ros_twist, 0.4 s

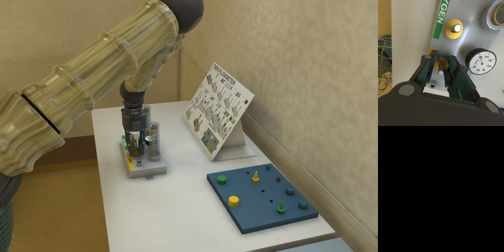R 683 31 66, 0 0 -100, 83 -56 0, 27. Base. Camera -102 -822 743, 71 54 -45, 62 -78 3

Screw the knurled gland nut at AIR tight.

twist: {linear: {x: 0.000, y: -0.001, z: 0.000}, angular: {x: 0.00, y: 0.00, z: -0.76}}
gripper: {position: 0.020}
cmd_vel: {linear: {x: 0.000, y: 0.000}, angular: {z: 0.000}}
